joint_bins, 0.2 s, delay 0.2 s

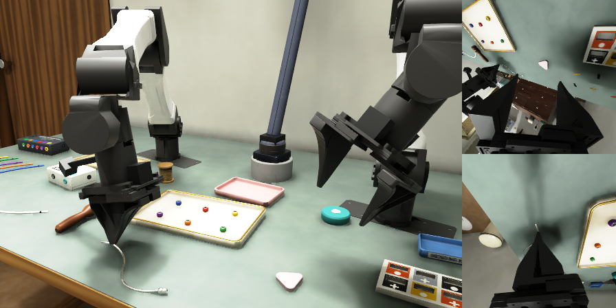R joints 38 44 65 62 81 -63, 441 -19 22, 2 22 -98, -98 -19 -6, 0. L joints -16 -18 125 59 58 -21, 279 283 113, 35 -45 -82, 23 89 -39, 75. Camera 739 446 319, -76 -58 -29, -61 79 0

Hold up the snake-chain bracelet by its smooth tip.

128 129 128 128 128 128 0 128 128 128 128 128 128 255
